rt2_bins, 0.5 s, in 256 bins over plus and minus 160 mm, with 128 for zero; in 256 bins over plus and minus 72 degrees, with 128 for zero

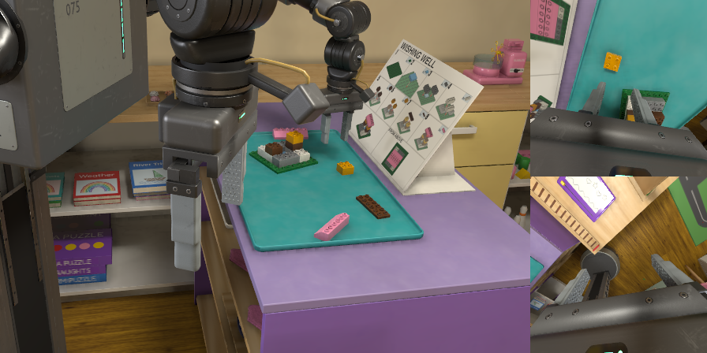R 451 -368 1150, 0 0 -100, 0 -100 0, 110. L 443 553 871, 0 0 -100, -75 -66 0, 46. Base. Camera 610 -820 1437, -21 87 -45, 96 26 5

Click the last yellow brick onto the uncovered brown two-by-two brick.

0 128 128 128 128 128 128 0 151 122 99 128 128 123 149 128 128 128
